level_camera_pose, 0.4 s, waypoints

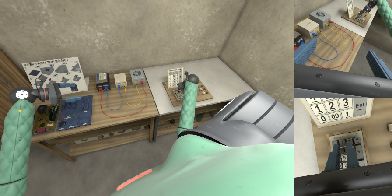R 289 756 735, -14 87 48, 96 0 27, 14. L -398 503 463, 74 42 53, 58 1 -82, 110. Base. Camera 839, 0 77 64, 100 0 0
R572689434486587548596500527014 L400626366574542553558501418110 B500500500

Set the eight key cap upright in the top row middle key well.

R571689433488587549597500524010 L401626366574542553558501418110
